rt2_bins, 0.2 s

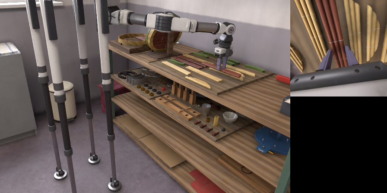R 709 -481 889, 1 0 -100, 100 0 1, 38. Base. Camera -466 -1335 1365, 53 73 -44, 81 -58 2

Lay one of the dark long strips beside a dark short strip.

0 128 142 154 128 128 128 188 128 128 128
